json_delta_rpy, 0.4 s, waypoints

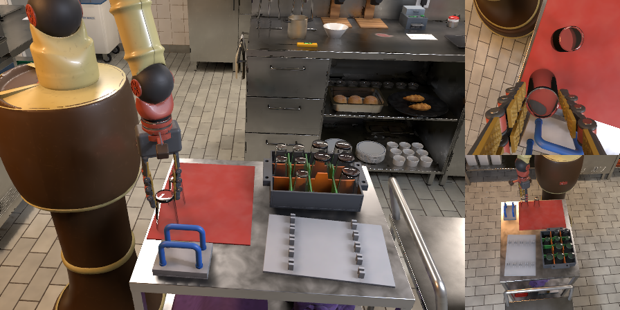R 318 -315 106, 0 0 -100, 96 28 0, 45. Base. Camera 461 -1072 699, 2 84 -54, 100 -2 0

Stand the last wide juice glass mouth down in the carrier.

{"arm": {"position": {"x": 4.5, "y": 0.7, "z": 43.2}, "rotation": {"roll": 0.0, "pitch": -0.3, "yaw": 0.3}, "grip": 0.26}}
